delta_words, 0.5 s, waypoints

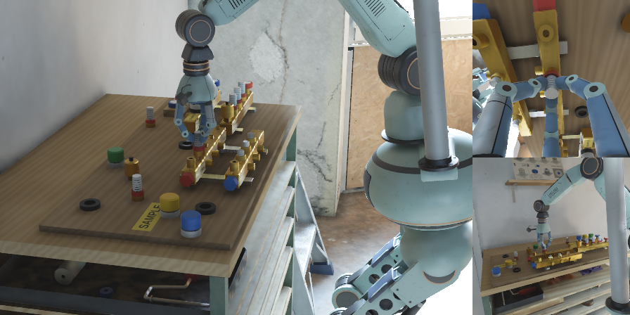R -90 590 1627, 1 100 0, -66 1 75, 13, tips 0 -14 145, 12 8 145, -13 8 146. Base. Camera 700, 0 37 93, 100 0 0

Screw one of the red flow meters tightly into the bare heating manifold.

R left 1 near 1 tipaway 1 cw 61 close 13t500517491i478487485m521487485 B500500500
